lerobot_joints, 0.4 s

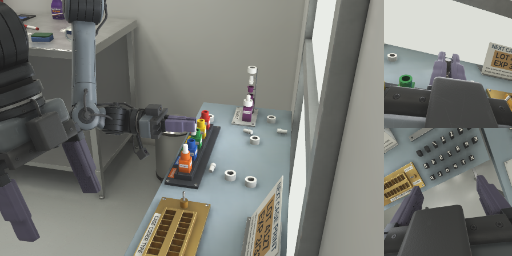R joints -19 -4 4 127 9 -87 -14, 379 -274 271, 34 0 -94, 0 -100 0, 94. L joints -17 3 -41 44 83 36 61, 269 253 123, 96 28 6, 27 -96 6, 11. Torso joints 759. Base. Camera 713 -544 586, -43 78 -46, 87 49 1
{"right_j1.pos": -19.3, "right_j2.pos": -3.7, "right_j3.pos": 4.2, "right_j4.pos": 126.7, "right_j5.pos": 8.6, "right_j6.pos": -87.1, "right_j7.pos": -14.2, "right_grip.pos": 100, "left_j1.pos": -17.5, "left_j2.pos": 2.8, "left_j3.pos": -40.6, "left_j4.pos": 44.2, "left_j5.pos": 82.8, "left_j6.pos": 35.7, "left_j7.pos": 60.7, "left_grip.pos": 11, "t1.pos": 758.7, "forward.pos": 0.0, "left.pos": 0.0, "turn_left.pos": 0.0}

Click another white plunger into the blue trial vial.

{"right_j1.pos": -19.4, "right_j2.pos": -3.7, "right_j3.pos": 4.2, "right_j4.pos": 126.8, "right_j5.pos": 8.6, "right_j6.pos": -87.2, "right_j7.pos": -14.2, "right_grip.pos": 100, "left_j1.pos": -13.2, "left_j2.pos": -7.0, "left_j3.pos": -17.8, "left_j4.pos": 29.2, "left_j5.pos": 80.5, "left_j6.pos": 59.8, "left_j7.pos": 63.6, "left_grip.pos": 0, "t1.pos": 757.8, "forward.pos": 0.0, "left.pos": -0.1, "turn_left.pos": 0.0}
